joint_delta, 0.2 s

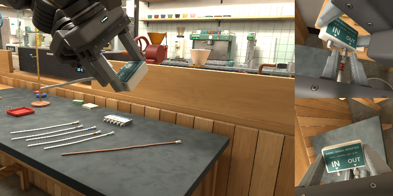R joints 142 0 -121 125 -69 9 117, 489 -136 294, 51 -30 -81, -85 0 -53, 69. L joints 106 20 -97 110 -31 7 -82, 480 -92 279, 3 -78 -62, -100 0 -5, 21. Torso joints 694. Camera 130 -407 352, 82 52 -23, 54 -84 4

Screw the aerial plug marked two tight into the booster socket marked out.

R500500500499500500499490 L470492519422489641571500
